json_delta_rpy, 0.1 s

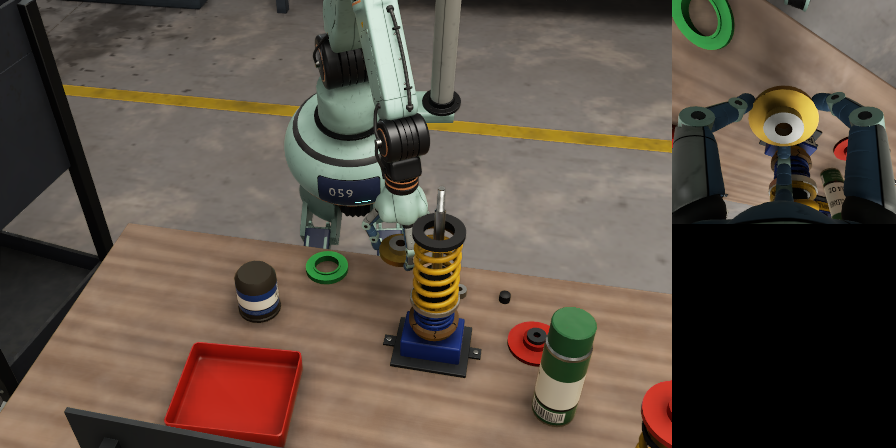R 351 124 127, -1 0 -100, 20 98 0, 73, tips 0 -44 146, 38 21 146, -40 23 146. Base. Camera 1410 129 1097, -75 -9 -65, -8 100 -4

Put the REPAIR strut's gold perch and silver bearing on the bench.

{"arm": {"position": {"x": -1.1, "y": 1.0, "z": -17.8}, "grip": 0.41}}
